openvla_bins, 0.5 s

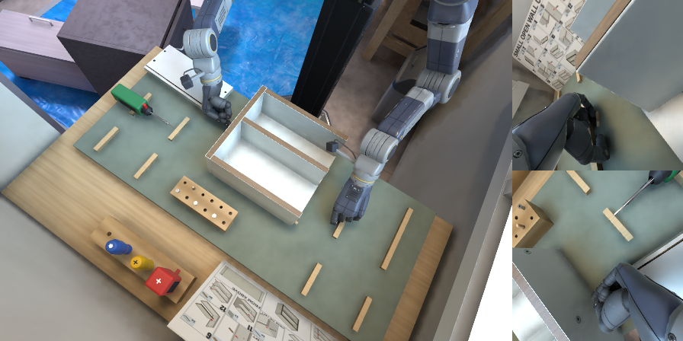R -73 -139 871, 68 64 34, -63 29 72, 0, tips 21 44 80, 17 48 124, 6 43 74, -10 40 67, -22 39 60. L 244 117 850, 11 44 89, 51 -79 33, 22, tips 17 -21 107, 17 -73 107, 7 -43 73, -10 -40 65, -22 -40 59. Base. Camera 840, 7 -35 -93

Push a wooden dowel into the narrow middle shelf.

128 128 128 128 128 128 0 128 128 128 128 128 128 128 128 128 128 128 128 128 128 128 129 120 131 128 128 128 57 128 128 128 128 128 128 128 128 128 128 128 129 129 129 129 128 128 128
